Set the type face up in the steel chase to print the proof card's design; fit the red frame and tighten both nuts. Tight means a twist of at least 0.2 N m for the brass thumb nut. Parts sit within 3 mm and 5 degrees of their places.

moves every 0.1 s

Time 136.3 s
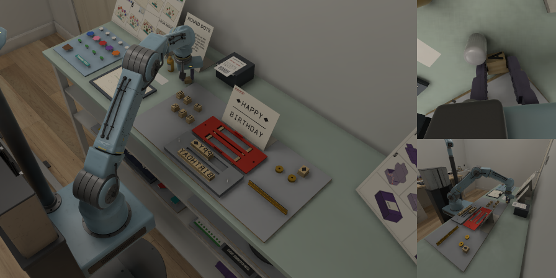C549 R474773571499600500597501525028e448696498

hold
R500498500
R500491500
R500481499
R501471495
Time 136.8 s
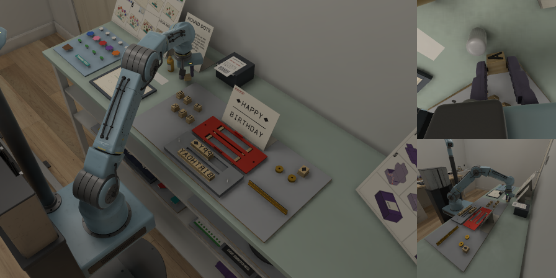C549 R474767571499600500597501525027e447695497

R503467489
R508477475
R512493464500500500500
R511510467
R507521478
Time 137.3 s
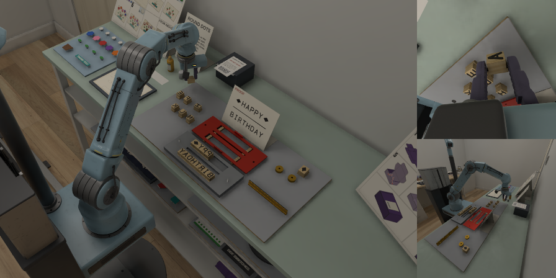C549 R478763557499600500597501525027e447685486

R503524490
R501518496
R500512500
R500507500
hold
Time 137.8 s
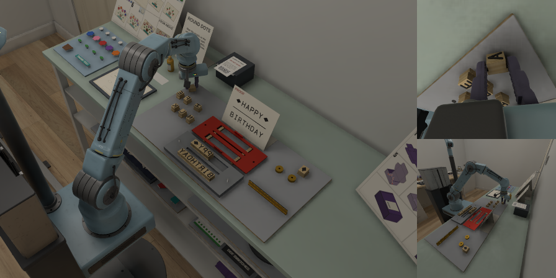C549 R479770555499600500597501525027e449686487

hold
hold
R500500500500500500510
R500500500500500500506
hold
hold
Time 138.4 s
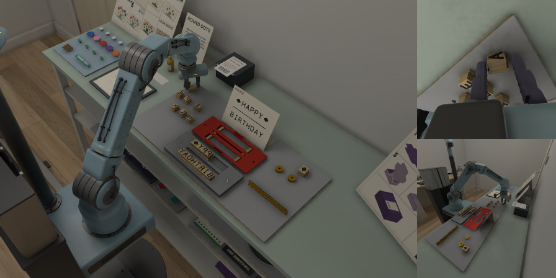C549 R479770555499600500597501525034e449686487

R499499500
R498497500
R497492500
R499485500
R499484501497500498500
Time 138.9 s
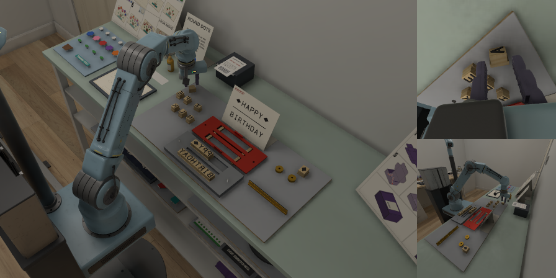C549 R478765555500600499597500525034e448685486

R499491502490500497500
R499499505482499496500
R500500507476500494500e485531542
R498499508475500493500e477538548
R496499508476500494500e479542544
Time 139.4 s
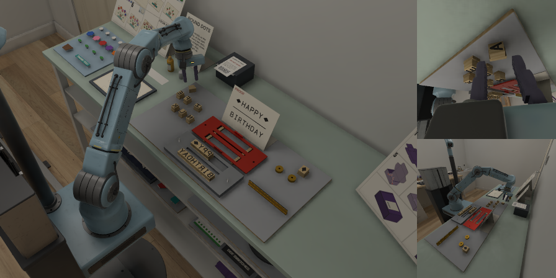C549 R477764558509593464597500525034e441696502

R498499506477500495500e486544538
R499498506479500495500e489545533
R498499506483500495500
R498500504488500497500
hold
